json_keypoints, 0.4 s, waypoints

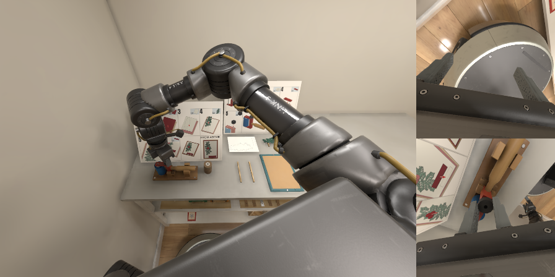R 488 18 932, 0 0 -100, -94 -34 0, 26. L 114 251 378, 12 -23 -97, 36 -89 26, 110. Head -22 49. Camera 123 -29 1446, 61 -25 -75, -37 -93 0
{"right": {"points": [488.6, 17.8, 1052.4, 509.8, 25.5, 932.3, 466.7, 9.7, 932.5]}, "left": {"points": [99.8, 278.5, 493.9, 137.4, 192.7, 394.6, 90.0, 309.1, 361.2]}, "head": [-0.381, 0.849]}

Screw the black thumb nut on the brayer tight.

{"right": {"points": [488.3, 17.7, 1052.2, 503.7, 7.1, 932.1, 472.2, 28.5, 932.2]}, "left": {"points": [99.9, 278.3, 494.0, 137.6, 192.5, 394.8, 90.1, 308.8, 361.4]}}
